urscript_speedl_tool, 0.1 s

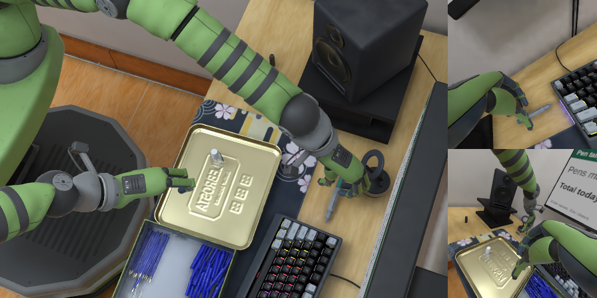R -229 1132 415, 22 95 21, 97 -24 9, 30, tips 15 18 147, 23 64 144, 6 64 144. L 93 1235 447, -10 99 4, -92 -11 38, 30, tips 15 -18 147, 23 -64 144, 6 -63 144. Camera 1309, -10 91 40, 99 11 0

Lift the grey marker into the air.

speedl(in_tool([0.000, 0.000, 0.000, 0.00, 0.00, 0.00]), a=5) # right
rq_move(189) # right
set_thumb([0.000, 0.000, 0.000]) # right
set_index([0.000, 0.000, 0.000]) # right
set_middle([0.000, 0.000, 0.000]) # right
speedl(in_tool([0.000, 0.000, 0.000, 0.00, 0.00, 0.00]), a=5) # left
rq_move(190) # left
set_thumb([0.000, 0.000, 0.000]) # left
set_index([0.000, 0.000, 0.000]) # left
set_middle([0.000, 0.000, 0.000]) # left
